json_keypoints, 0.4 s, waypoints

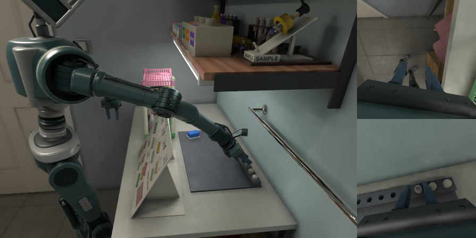R 648 -502 69, 62 -36 -70, -50 -87 0, 31. L 331 270 62, 0 0 -100, 70 -71 0, 46. Base. Camera -88 -990 670, 53 73 -44, 81 -59 0
{"right": {"points": [573.7, -458.8, 152.7, 661.0, -479.5, 69.0, 635.6, -523.8, 69.1]}, "left": {"points": [330.9, 269.9, 182.1, 354.4, 246.7, 62.1, 308.1, 293.4, 62.0]}, "base": [0.0, 0.0, 0.000]}

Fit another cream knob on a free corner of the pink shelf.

{"right": {"points": [577.9, -460.9, 131.6, 665.1, -481.7, 47.9, 639.7, -526.0, 48.0]}, "left": {"points": [330.9, 270.0, 182.0, 354.4, 246.8, 62.0, 308.1, 293.5, 62.0]}, "base": [0.0, -0.2, 0.000]}
